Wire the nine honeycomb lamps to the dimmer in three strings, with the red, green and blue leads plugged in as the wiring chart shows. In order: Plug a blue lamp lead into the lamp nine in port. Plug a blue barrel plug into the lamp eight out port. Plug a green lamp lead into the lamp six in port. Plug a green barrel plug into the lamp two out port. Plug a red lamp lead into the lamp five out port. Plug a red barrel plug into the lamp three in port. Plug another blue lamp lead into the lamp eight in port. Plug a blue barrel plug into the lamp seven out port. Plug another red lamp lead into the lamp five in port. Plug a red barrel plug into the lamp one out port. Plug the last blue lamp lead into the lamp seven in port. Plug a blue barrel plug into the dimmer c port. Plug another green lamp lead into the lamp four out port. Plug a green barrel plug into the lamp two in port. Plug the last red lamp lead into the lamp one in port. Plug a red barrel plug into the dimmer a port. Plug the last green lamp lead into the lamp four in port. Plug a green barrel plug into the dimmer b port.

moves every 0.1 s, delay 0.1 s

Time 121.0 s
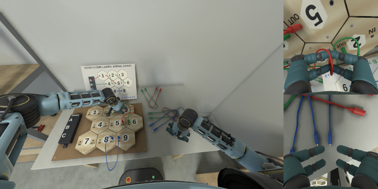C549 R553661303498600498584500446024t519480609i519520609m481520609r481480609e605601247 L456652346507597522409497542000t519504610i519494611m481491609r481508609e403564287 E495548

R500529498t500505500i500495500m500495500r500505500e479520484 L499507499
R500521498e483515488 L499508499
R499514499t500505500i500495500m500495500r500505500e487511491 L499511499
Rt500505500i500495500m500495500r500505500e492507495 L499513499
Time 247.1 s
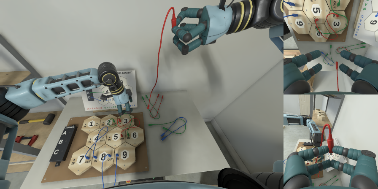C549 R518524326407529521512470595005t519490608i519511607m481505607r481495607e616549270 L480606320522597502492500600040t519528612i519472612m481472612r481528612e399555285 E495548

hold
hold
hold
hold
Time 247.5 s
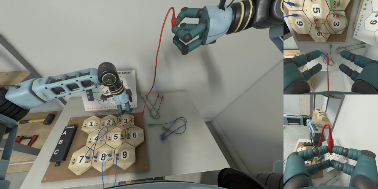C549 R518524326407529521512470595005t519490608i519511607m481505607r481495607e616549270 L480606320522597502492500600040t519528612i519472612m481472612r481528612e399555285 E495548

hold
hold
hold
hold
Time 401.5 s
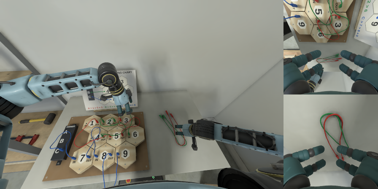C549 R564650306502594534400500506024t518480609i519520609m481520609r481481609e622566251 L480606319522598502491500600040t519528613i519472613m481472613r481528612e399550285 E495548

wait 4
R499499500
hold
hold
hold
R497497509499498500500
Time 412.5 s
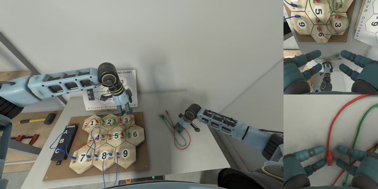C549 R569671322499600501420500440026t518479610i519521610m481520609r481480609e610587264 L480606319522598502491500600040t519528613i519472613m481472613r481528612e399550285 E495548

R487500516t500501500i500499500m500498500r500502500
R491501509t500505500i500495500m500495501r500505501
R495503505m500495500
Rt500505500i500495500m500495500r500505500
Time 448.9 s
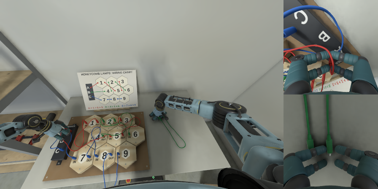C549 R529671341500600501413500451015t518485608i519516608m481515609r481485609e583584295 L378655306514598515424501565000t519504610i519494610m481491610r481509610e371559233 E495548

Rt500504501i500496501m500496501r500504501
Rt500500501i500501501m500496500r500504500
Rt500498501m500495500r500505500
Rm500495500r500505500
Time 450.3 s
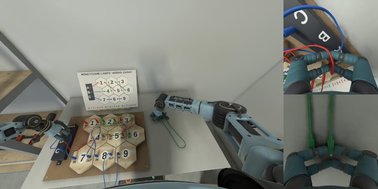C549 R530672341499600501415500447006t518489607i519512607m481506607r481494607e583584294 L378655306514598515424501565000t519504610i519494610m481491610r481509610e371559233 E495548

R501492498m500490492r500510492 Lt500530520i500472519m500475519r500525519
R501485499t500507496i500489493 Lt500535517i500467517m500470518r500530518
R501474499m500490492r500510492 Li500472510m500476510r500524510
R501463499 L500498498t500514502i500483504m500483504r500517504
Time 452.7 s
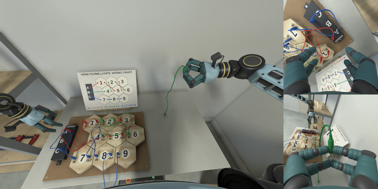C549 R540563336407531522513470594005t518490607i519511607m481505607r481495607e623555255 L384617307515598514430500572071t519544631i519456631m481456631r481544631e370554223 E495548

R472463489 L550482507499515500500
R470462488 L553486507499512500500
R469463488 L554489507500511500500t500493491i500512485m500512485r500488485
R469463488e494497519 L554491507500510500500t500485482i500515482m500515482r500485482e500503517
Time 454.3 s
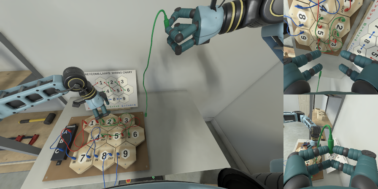C549 R513524326407530522513470594005t518490607i519511607m481505607r481495607e614549274 L456607317520598505471501596039t519528612i519472612m481473612r481527612e383555270 E495548

L554497507501511499500
L554497506501512499500
L548497505501513499500
L538498503501512498500
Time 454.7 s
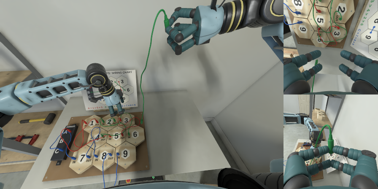C549 R513524326407530522513470594005t518490607i519511607m481505607r481495607e614549274 L474606319520598502484501599040t519528612i519472612m481472612r481527612e395554282 E495548

L525499502501509498500
L513499500
hold
hold
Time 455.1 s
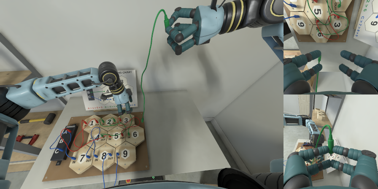C549 R513524326407530522513470594005t518490607i519511607m481505607r481495607e614549274 L481606320522598501492500600040t519528612i519472612m481472612r481527612e400555285 E495548

hold
hold
hold
hold
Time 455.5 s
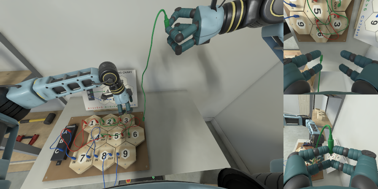C549 R513524326407530522513470594005t518490607i519511607m481505607r481495607e614550274 L481605320522597501492500600040t519528612i519472612m481472612r481527612e400555285 E495548

R498500498 L498500499
L497501499
hold
hold
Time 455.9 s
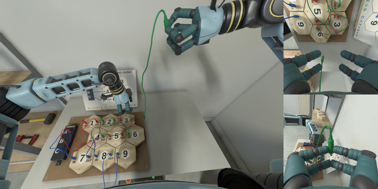C549 R513524326407530522513470594005t518490607i519511607m481505607r481495607e614550274 L480606320522597501492500600040t519528612i519472612m481472612r481527612e399555285 E495548

R499499499
hold
hold
hold
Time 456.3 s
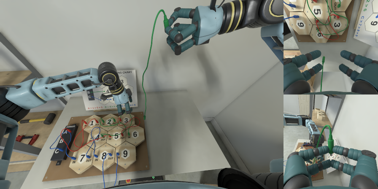C549 R513524326407530522513470594005t518490607i519511607m481505607r481495607e614550274 L480606320522597501492500600040t519528612i519472612m481472612r481527612e399555285 E495548

hold
hold
hold
hold
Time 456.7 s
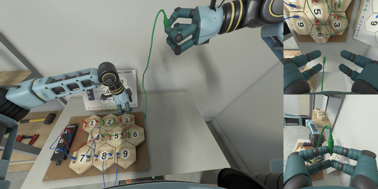C549 R513524326407530522513470594005t518490607i519511607m481505607r481495607e614549274 L480606320522597501492500600040t519528612i519472612m481472612r481527612e399555285 E495548

hold
hold
hold
hold
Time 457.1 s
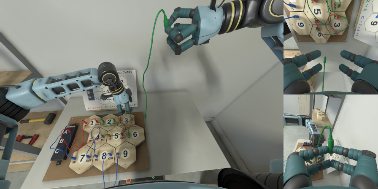C549 R513524326407530522513470594005t518490607i519511607m481505607r481495607e614549274 L480606320522597501492500600040t519528612i519472612m481472612r481527612e399555285 E495548

hold
hold
hold
hold
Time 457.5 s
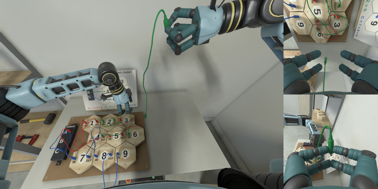C549 R513524326407530522513470594005t518490607i519511607m481505607r481495607e614549274 L480606320522597501492500600040t519528612i519472612m481472612r481527612e399555285 E495548

hold
hold
hold
hold
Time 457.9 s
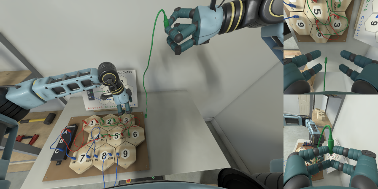C549 R513524326407530522513470594005t518490607i519511607m481505607r481495607e614549274 L480606320522597501492500600040t519528612i519472612m481472612r481527612e399555285 E495548

R498499498 L504504498t500497497i500503497m500503497r500497497
R496500498 L508510498t500499499i500502499m500502499r500498499
R495500497 L516519497t500495498i500507497m500507497r500493497
R494500498 L522525497i500503499m500503499r500496499
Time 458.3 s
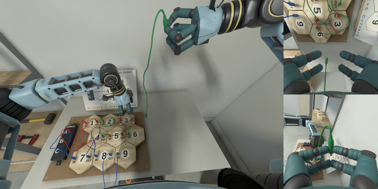C549 R512524326407530522513470594005t518490607i519511607m481505607r481495607e614549275 L483609320522597501492500600034t519525611i519475610m481475610r481525610e401556286 E495548

R494499498 L526529496t500497499i500502499m500502499
R495499498 L526529495501500500500t500498499i500502499m500502499r500499499
L522525496t500495497i500508496m500508496r500493496
L516519496t500499499i500501499m500501499r500499499
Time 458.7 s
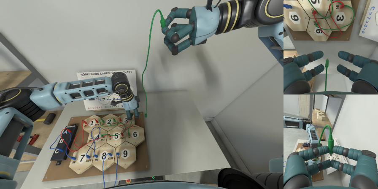C549 R511524326407530522513470594005t518490607i519511607m481505607r481495607e613549275 L490617319522598501492500600028t519522609i519478609m481478609r481522609e406560289 E495548

L510512497t500497499i500505498m500505498r500495498
L505507498t500500502i500499502m500498502r500501502
Lt500500501
hold
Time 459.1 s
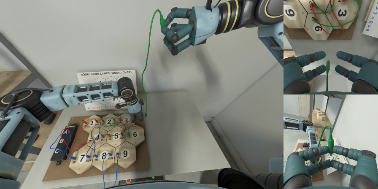C549 R511524326407530522513470594005t518490607i519511607m481505607r481495607e613549276 L494622319522598502492500600022t519519609i519481608m481481608r481518608e410562291 E495548

hold
Li500499500r500501500
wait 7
L504500496501499500500
L509499494503499500500
L513499494
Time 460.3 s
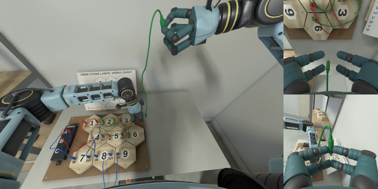C549 R511524326407530522513470594005t518490607i519511607m481505607r481495607e613549276 L494622318522598502492500600024t519520609i519480609m481480609r481520609e410562291 E495548

L514499495t500495500i500505500m500505500r500495500
L513500497
L510500499t500495500i500505500m500505500r500495500
Lt500495500i500505500m500505500r500495500
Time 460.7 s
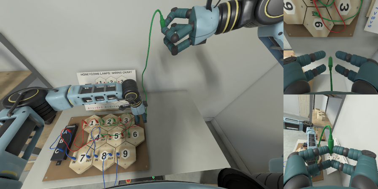C549 R511524326407530522513470594005t518490607i519511607m481505607r481495607e613549276 L499622317522597505491497600016t519515609i519484609m481484609r481516609e415562292 E495548

L502499499t500495500i500505500m500505500r500495500
Lt500495500i500505500m500505500r500495500
Lt500495500i500505500m500505500r500495500
Lt500495500i500505500m500505500r500495500
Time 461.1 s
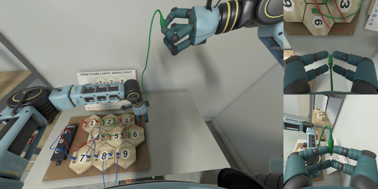C549 R511524326407530522513470594005t518490607i519511607m481505607r481495607e613549276 L501622317522597505491497600004t519509609i519489609m481489609r481511609e415562293 E495548

Lt500495500i500505500m500503500r500497500
Lt500495500i500505500m500500499r500501500
Lt500495500i500505500r500501499
Lt500495499i500506499
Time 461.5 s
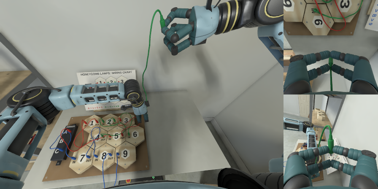C549 R511524326407530522513470594005t518490607i519511607m481505607r481495607e613549276 L501622317522597505491497600000t519505610i519493610m481490610r481509610e415562293 E495548

Li500507498
Lt500497497i500504496m500503498r500497498
Lt500496496i500507494m500505497r500495497
hold
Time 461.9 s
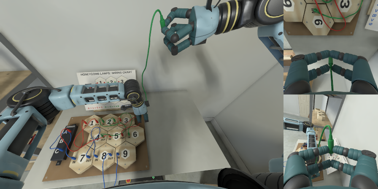C549 R511524326407530522513470594005t518490607i519511607m481505607r481495607e613549276 L501622317522597505491497600000t519504611i519493612m481490609r481510609e415562293 E495548

Lt500494495i500509493m500506496r500494496
Li500510492m500508495r500493496
Lt500494495
Lm500507495
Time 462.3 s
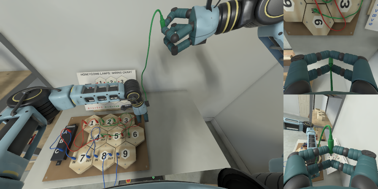C549 R511524326407530522513470594005t518490607i519511607m481505607r481495607e613549276 L501622317522597505491497600000t519504610i519493611m481492609r481509608e415562293 E495548

R498502499 L497499498500499500500
R495510498500499500500 L489498497500496500500
R490522498500498500500 L476496494499491500500
R483542499500496500500 L457495490499486500500
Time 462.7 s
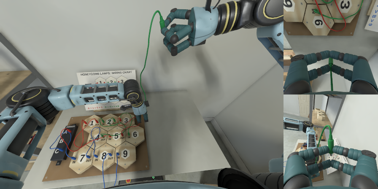C549 R510526326407530522512470595005t518490607i519511607m481505607r481495607e613550276 L499622317522597505489497599000t519504610i519493611m481492609r481509609e412562292 E495548

R478558500500494500500 L441495486499483500500e449493473
R475569500499494501500 L431496482499483500500e443491464
R474573500499494501500 L427498480499484500500
R475574500499495500500e492524508 L427500479498485500500
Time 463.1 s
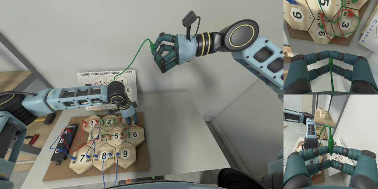C549 R504542327406529517507470595005t518490607i519511607m481505607r481495607e613556276 L483620313521597508473498596000t519504610i519493611m481492609r481509609e399561284 E495548

R476574501500495500500e489525510 L427502478498486501500
R477574501500495500500e488528510 L428505478498486501500
R478575501500495500500e485532510 L428507478499486501500
R478575501499496500500e482535510 L428511479499486500500
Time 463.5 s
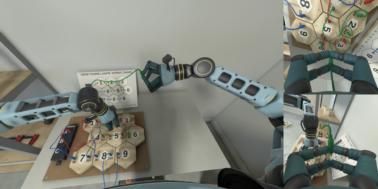C549 R496567327405528510502471596005t518490607i519511607m481505607r481495607e611564279 L459621307520597510457499590000t519504610i519493611m481492609r481509609e381559266 E495548

R478575501499496500500e479537509 L429515479499486500500
R479575500500496500500e477539507 L430521478499485500500
R479575500500496500500e474540505 L434527479499484500500
R480576500500496500500e471541503 L441537481499483500500
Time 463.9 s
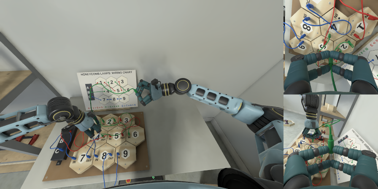C549 R488596328404528504496472596005t518490607i519511607m481505607r481495607e602580282 L432627300519597513440500580000t519504610i519493611m481492609r481509609e370557236 E495548

R481573499500496500500e470539501 L451544484499483500500
R485560499500497500500 L467544489499485500500
R489543498 L482535493500489500500
R495524498500499499500 L493521496
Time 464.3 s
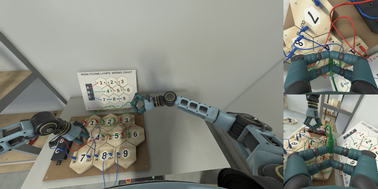C549 R482617328404527500492472596005t518490607i519511607m481505607r481495607e595590282 L418639296517597515428502569000t519504610i519493611m481492609r481509609e370557228 E495548

hold
hold
hold
hold
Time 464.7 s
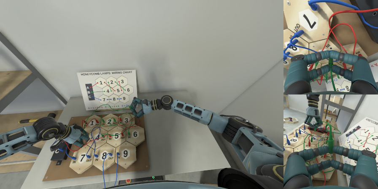C549 R480623328404528499491472596005t518490607i519511607m481505607r481495607e592593282 L416645295516597516424502565000t519504610i519493611m481492609r481509609e370557228 E495548

hold
hold
R502499500 L501499500500499500500
L502499500
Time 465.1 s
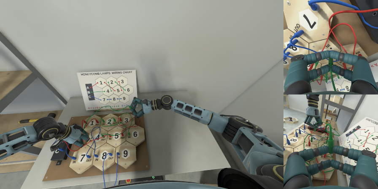C549 R480623328404528499491472596005t518490607i519511607m481505607r481495607e592593282 L416645295516597516424502565000t519504610i519493611m481492609r481509609e370557228 E495548

hold
hold
hold
L502507499503500498500
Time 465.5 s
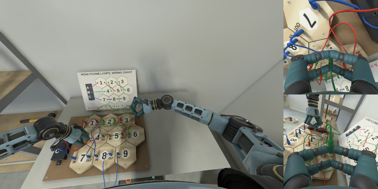C549 R481623328404528499491472596005t518490607i519511607m481505607r481495607e593593282 L416644295516597516424502565000t519504610i519493611m481492609r481509609e370557228 E495548

L503514500506500496500
L502518500
L501516500
L501513499
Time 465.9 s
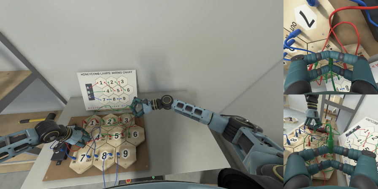C549 R481623328404528499491472596005t518490607i519511607m481505607r481495607e593593282 L416649296519596521424501565000t519504610i519493611m481492609r481509609e370558229 E495548

R501500500 L501509499501500500500
L501506499
L501505499
L501505499
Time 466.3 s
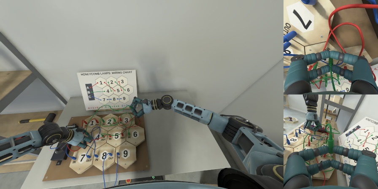C549 R481623328404528499491472596005t518490607i519511607m481505607r481495607e592593282 L417652296519596522424501565000t519504610i519493611m481492609r481509609e370559230 E495548

L501506499
R501499499 L501508499
L500510499r500493496
L500513499
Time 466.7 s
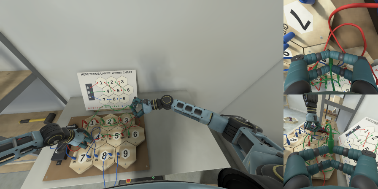C549 R481623329404528499491472595005t518490607i519511607m481505607r481495607e592593282 L417654296520596522424501565000t519504610i519493611m481492608r481508608e370559231 E495548

L499514499r500494497
L499514498499500500500m500507497
hold
L499506498
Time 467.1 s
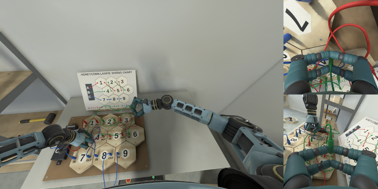C549 R481623329404528499491472595005t518490607i519511607m481505607r481495607e592593282 L416656297520595523424500565000t519504610i519493611m481492606r481508605e370560232 E495548

L499501498
L499497498
L499495499
L500495499
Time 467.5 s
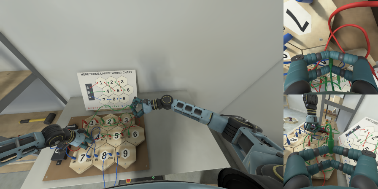C549 R481623329404528499491472596005t518490607i519511607m481505607r481495607e592593282 L416655296520596522424501565000t519504610i519493611m481492607r481508607e370560231 E495548

hold
hold
hold
Ri501488492
